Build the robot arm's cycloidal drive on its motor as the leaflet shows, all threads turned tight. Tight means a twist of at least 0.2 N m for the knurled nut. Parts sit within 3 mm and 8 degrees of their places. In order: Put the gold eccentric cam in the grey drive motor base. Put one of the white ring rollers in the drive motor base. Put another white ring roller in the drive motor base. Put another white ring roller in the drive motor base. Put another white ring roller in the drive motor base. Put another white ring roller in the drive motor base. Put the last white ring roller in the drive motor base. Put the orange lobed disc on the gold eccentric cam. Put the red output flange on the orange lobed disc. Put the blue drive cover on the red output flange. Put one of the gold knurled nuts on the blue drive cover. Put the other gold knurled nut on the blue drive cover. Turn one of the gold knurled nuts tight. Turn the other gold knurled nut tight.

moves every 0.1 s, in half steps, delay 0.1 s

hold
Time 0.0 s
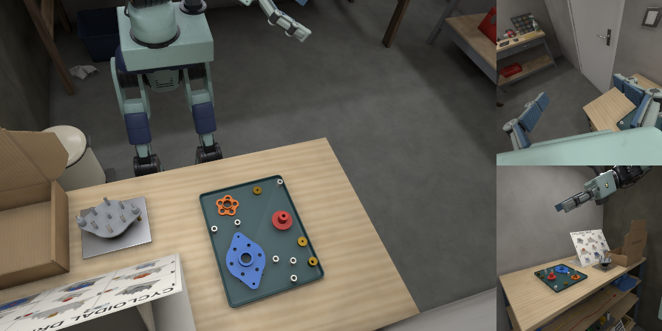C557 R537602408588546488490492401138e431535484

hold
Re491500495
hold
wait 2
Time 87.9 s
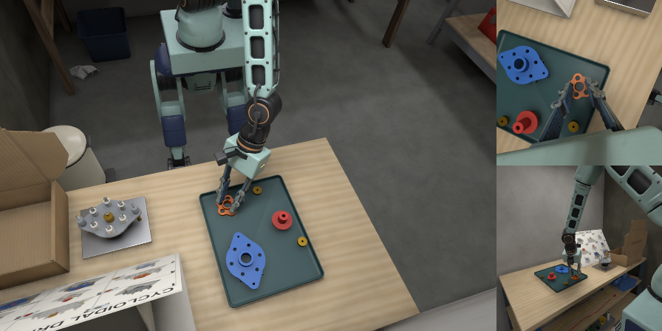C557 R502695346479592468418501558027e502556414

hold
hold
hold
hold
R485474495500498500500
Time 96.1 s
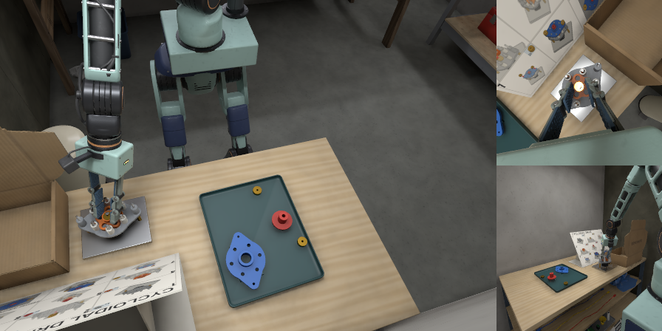C557 R433680327488590458404501529030e448553417

R508440499
R534428503503500500500
R563446507507500498500
R587474509511502496500
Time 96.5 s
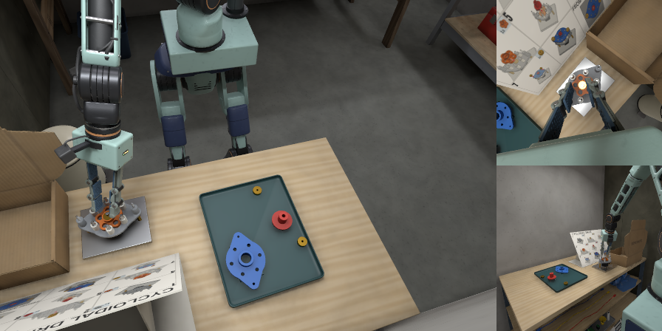C557 R436670328488590459404501529031e449549423

R603500512511502496500
R610510513511502496500
R610510513511500496500
R609510512508500497500
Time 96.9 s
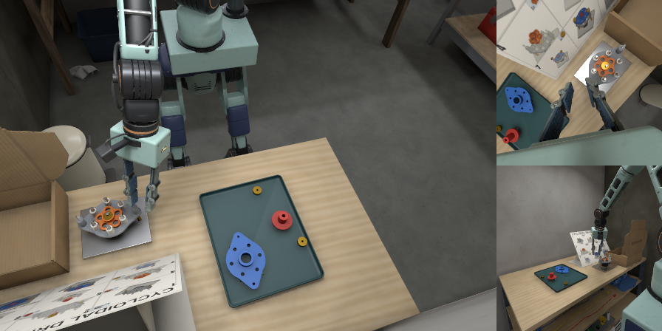C557 R457668330490594466405501531031e458547422

R607512513504502498500
R610510513500502500500
R609510512494500500500
R609510512489500504500
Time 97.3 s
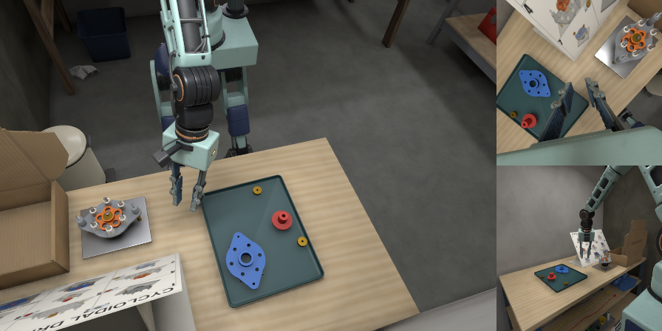C557 R481670333491595470405501532031e468547419

R609510512485502505500
R609508512482502506500e593502514
R609510512478500507500e602506519
R610508510474500509500
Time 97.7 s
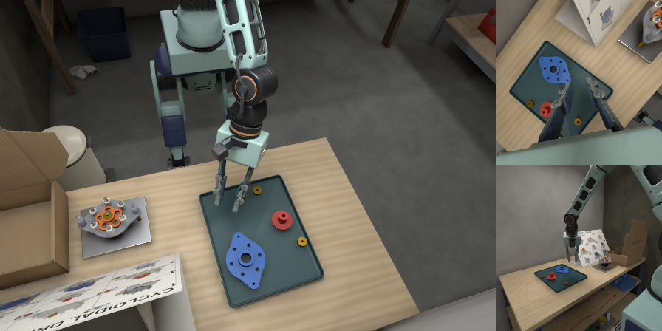C557 R505673336488591461405501532031e486548420

R610510510471502509500
R607510510471502509500
R599512511472502508500
R567524508480500504500
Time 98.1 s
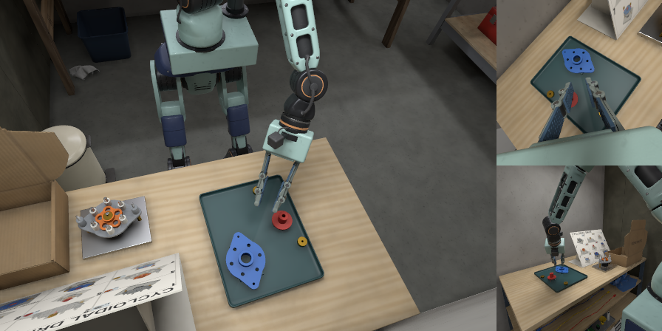C557 R529675338481581444405500533031e509552425

R536536504490500502500
R511526499
hold
hold
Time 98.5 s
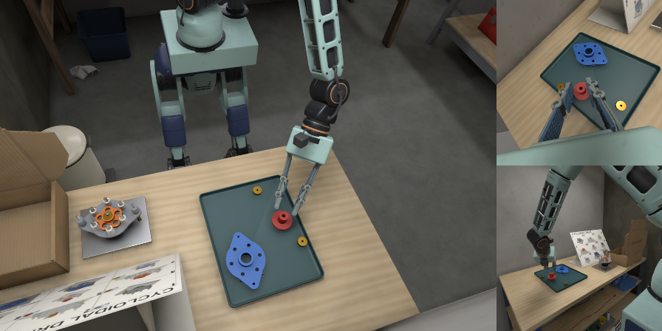C557 R538681339478575437406501533031e520559425

R499500502
R500504500
R498518493
R495534488
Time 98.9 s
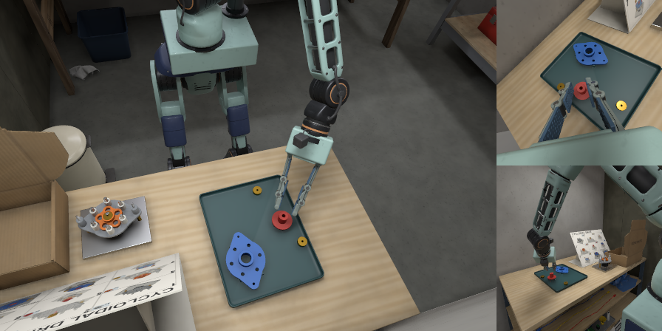C557 R538681339479575437406501533031e520559425

R496542489
R500540497
R502528501
R500512500
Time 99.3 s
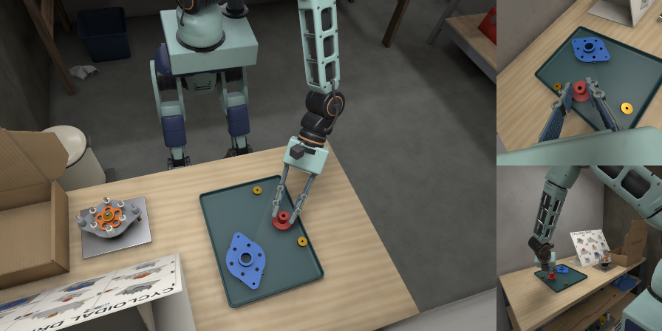C557 R538689338478575437406501533031e524564422

R500504500
R500502500
hold
hold
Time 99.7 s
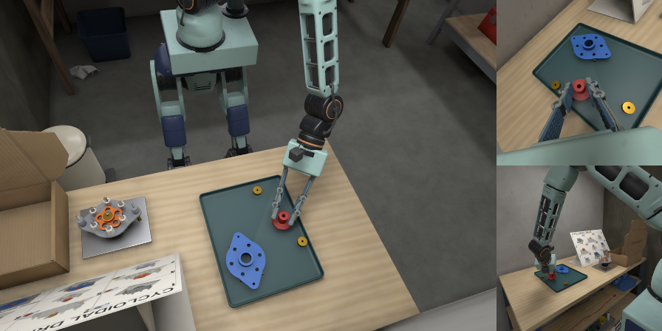C557 R538691338479575437406501533031e525565422

R500500500500500500469
hold
hold
hold
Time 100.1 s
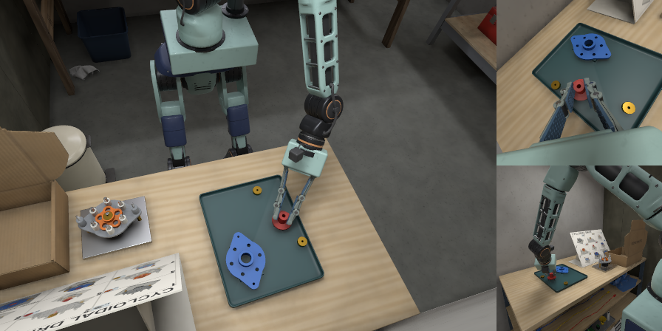C557 R538691338478575437406501533023e525565422

hold
hold
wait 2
R483474498500502500500
R460452497500504500500
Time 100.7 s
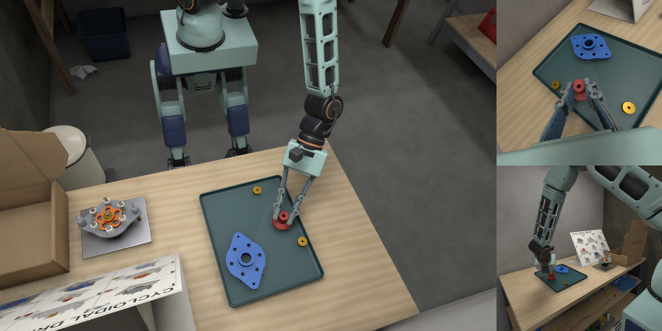C557 R538691338479575437406501533023e525565422

R429452494500510500500
R407466491500514500500
R398472489500514500500
R396472492500514500500
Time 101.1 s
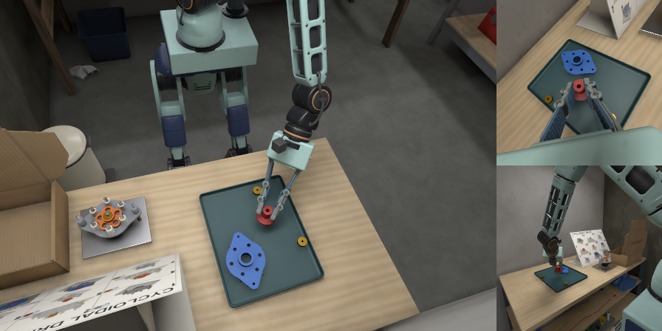C557 R524682336475575438408501539023e517558424

R396472492502514501500
R396470489500514503500
R397470491499514502500
R396470492500514500500
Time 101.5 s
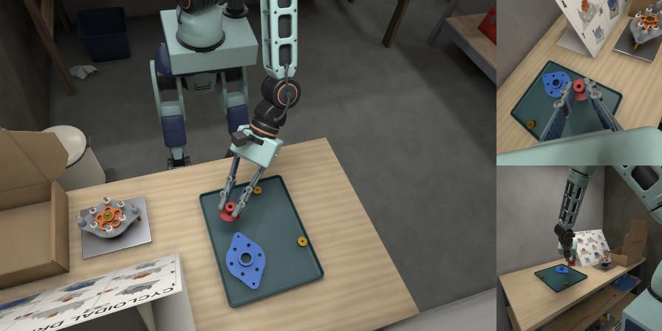C557 R501676334469575441412501548023e507552424

R397472491500514500500
R394472491500516500500
R397472491500514500500
R397470491499514502500
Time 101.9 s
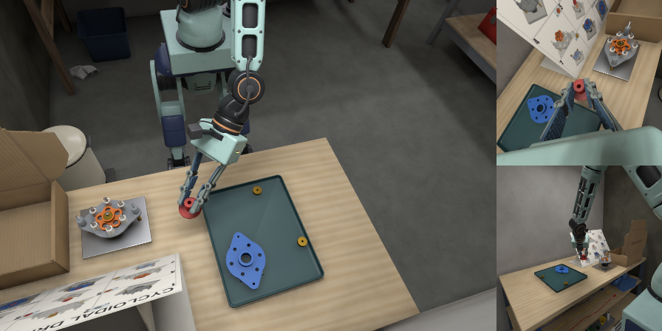C557 R478669332463575445418501557023e498548425

R397470491499514502500
R397470491500514500500
R397470491500514500500
R399474492500514500500
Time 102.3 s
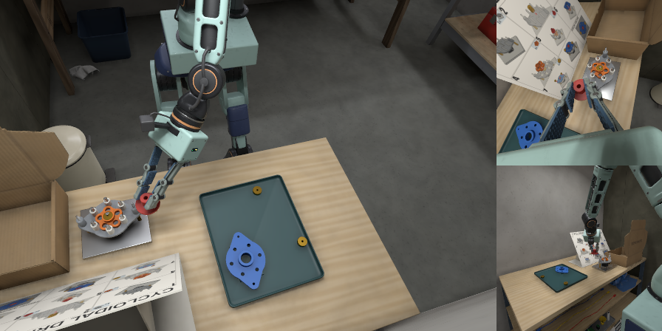C557 R456663330457575449424501565023e489545425

R409494493499512502500
R424518493499510502500
R457536495
R486542498502502501500
